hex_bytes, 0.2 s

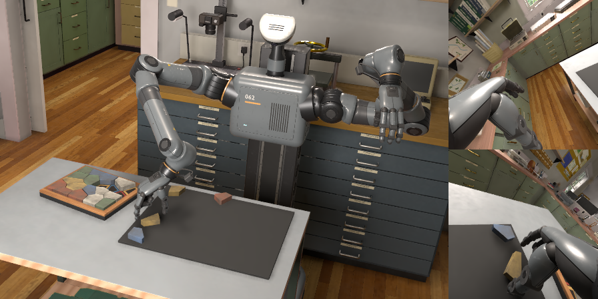R -180 942 1505, -1 100 -1, -94 -1 -35, 53, tips 17 -1 124, 28 93 126, 6 44 75, -13 40 67. L 508 606 1493, 0 100 0, 1 0 100, 96, tips 17 13 122, 29 -106 123, 6 -107 125, -18 -107 121. Base. Camera 990, 3 42 91, 100 -6 0

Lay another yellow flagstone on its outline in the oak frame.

7FA80587F8008008007D280080D8008037EB800800800800800800800800800800800800800000800800800800800800800800800800800800800800800
